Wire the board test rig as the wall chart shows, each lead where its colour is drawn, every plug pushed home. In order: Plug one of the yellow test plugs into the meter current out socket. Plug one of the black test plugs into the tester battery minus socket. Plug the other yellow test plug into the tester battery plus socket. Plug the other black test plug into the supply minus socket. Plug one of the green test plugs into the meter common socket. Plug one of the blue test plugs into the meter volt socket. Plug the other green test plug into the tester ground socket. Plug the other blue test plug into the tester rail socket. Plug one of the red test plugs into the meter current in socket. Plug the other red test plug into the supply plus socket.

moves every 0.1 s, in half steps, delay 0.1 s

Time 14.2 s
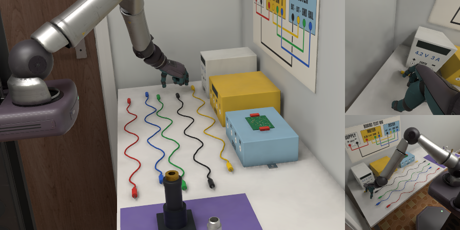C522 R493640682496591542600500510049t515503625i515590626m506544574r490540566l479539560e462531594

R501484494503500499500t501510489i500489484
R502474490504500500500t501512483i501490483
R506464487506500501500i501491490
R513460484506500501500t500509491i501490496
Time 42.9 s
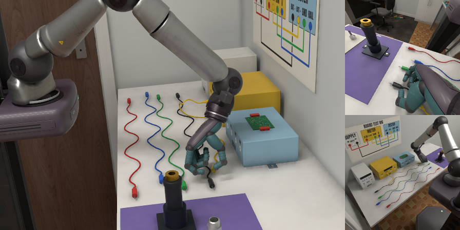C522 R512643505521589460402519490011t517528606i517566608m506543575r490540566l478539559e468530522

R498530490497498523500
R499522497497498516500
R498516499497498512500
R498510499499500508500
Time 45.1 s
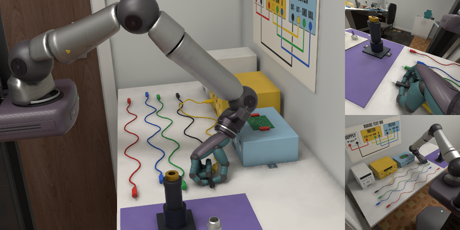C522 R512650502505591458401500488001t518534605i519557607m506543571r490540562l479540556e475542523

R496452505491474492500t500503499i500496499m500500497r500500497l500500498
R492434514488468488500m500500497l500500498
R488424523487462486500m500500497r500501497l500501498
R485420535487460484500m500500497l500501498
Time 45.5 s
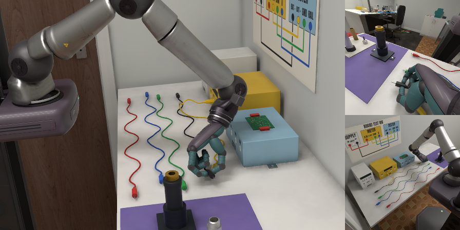C522 R512642503517588455404504473001t518534606i519558608m506543567r490540559l479540553e472534526

R483422545488458482500
R482424556492458483500i500495497m500501498r499501498l500501499
R481428564494458484500
R482436573496456483500t500504498i501494497m500501499l500501499
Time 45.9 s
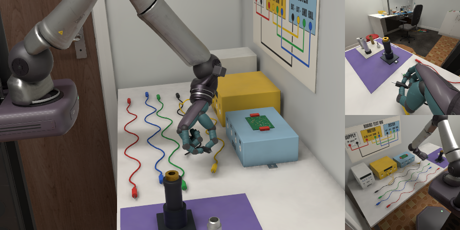C522 R510630510534583455412511453001t518534606i519558608m506543564r490541557l479541552e463518533

R484444578500456485500t500503498i501495497m500501499r500502499
R485454585504456486500
R488464588505456489500t500504498i501494497
R488476593508454491500t500503499i501495498
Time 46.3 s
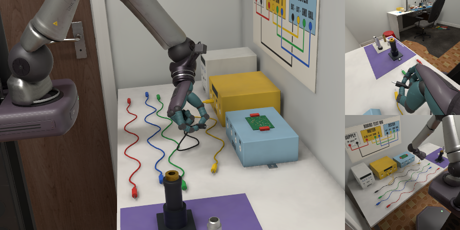C522 R508619525554578468431519430002t518534606i518558608m506545563r490543556l478542551e453506539

R490490594511454494500
R491504592512454497500
R494516589513456499500i501495497
R498528584514456502500
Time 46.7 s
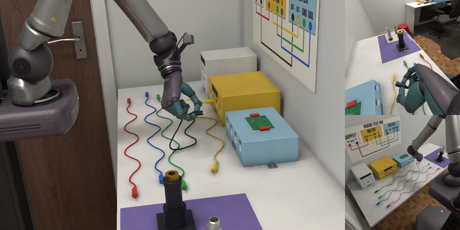C522 R507618542562577488453525415002t518534606i518558608m506545563r490543556l478542551e446501543

R501536579515456505500
R500546570514456508500
R503552564514454508500
R504558556513456510500
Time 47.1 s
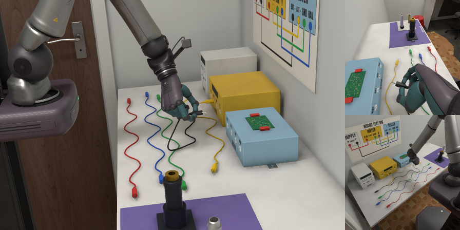C522 R507623555561579508472531409002t518534606i519558608m506545563r490543556l478542551e448502545

R505562548512456512500
R510560537511456514500t501505498i501494497
R515556526511458514500t501504498i501495497
R517544516510464513500t501505498i501494497
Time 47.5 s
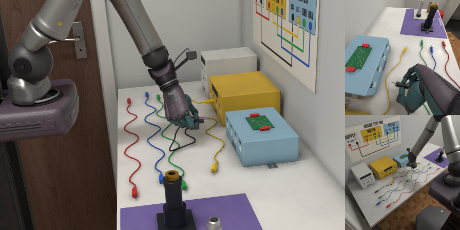C522 R509635565549582530496537407002t518534606i518558608m506545563r490543556l478542551e454507544

R517530507507472509500t500506497i501493496
R512516503505482504500t500503498i501496498
hold
R501502498502496501500
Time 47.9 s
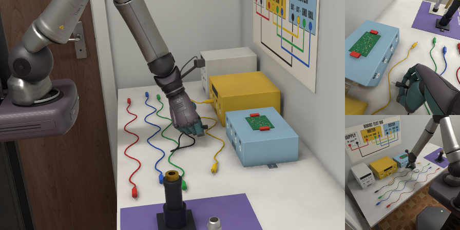C522 R511640567539583540509540409002t518534606i518558608m506545563r490543556l478542551e458510540

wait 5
R499498497
hold
hold
hold
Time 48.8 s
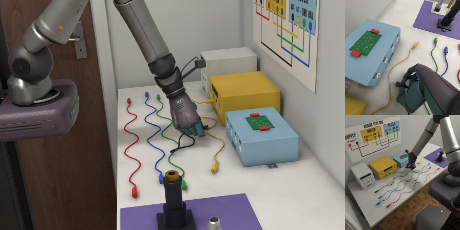C522 R511641567538583541510541409002t518534606i519558608m506545563r490543556l478542551e458511539

R509500500499502502500
R522500501499504502500
R536500503499508502500
R544500504500510504500
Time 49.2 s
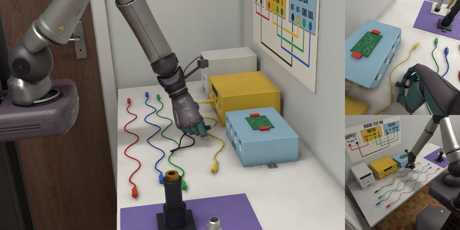C522 R513641567538583541508541409002t518534606i519558608m506545563r490543556l478542551e458511539

R544500504
R540500504501506503500
R529498504
R521498502500502500500
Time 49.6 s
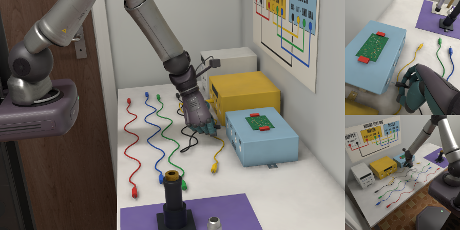C522 R521641568538584539503541409002t518534606i519558608m506545563r490543556l478542551e462515539

R513498501
R509500500
hold
hold
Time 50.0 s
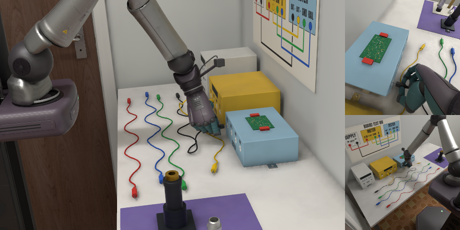C522 R523641568538584539502541409002t518534606i519558608m506545563r490543556l478542551e463516539

Rt501504499i500494497
Rt502505498i501493496
Rt502506498
Rt502507497i502492495
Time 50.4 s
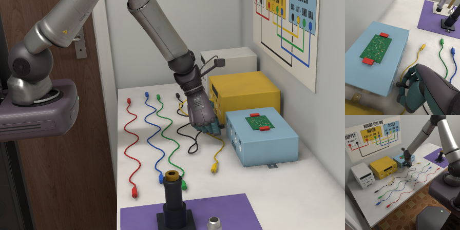C522 R523641568539584539502541409002t517534606i518558608m506545563r490543556l478542551e463516539

R506498501t502515492i503485490m500500501r500499501l500500501
R515498500t504524485i505477483
R523496503t505528481i506475480
R525496507t505528480i506474479r500500499
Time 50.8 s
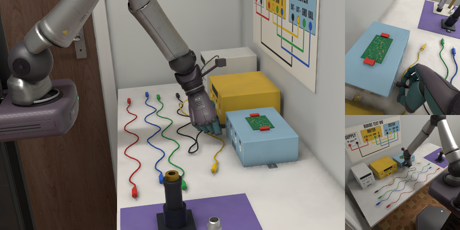C522 R525641568539584539503541409001t517535606i519557607m506545564r490542557l478542552e463516539

R529494508t506528480m500500499r500501499l501500499
R535494511i507473478
R530494511
R528494510
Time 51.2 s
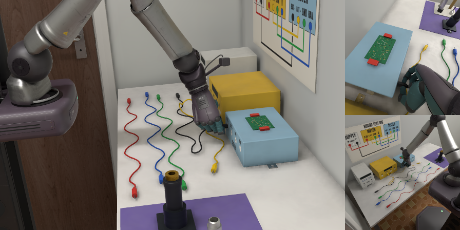C522 R527641569538584538502540409000t515537605i518558607m506545563r490543556l478542551e464518539

hold
hold
R523494508t508525482
hold
R519496506
